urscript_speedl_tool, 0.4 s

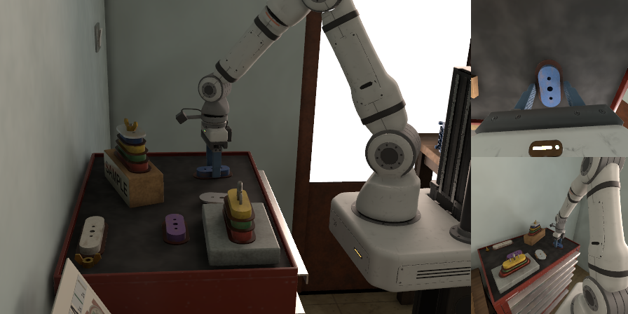R -43 587 1525, 0 100 1, -27 -1 96, 57. Base. Camera 1568, 1 34 94, 100 -3 0

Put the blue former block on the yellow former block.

speedl(in_tool([0.000, 0.000, 0.000, 0.00, 0.00, 0.00]), a=5)
rq_move(187)
set_base([0.000, 0.000, 0.000])
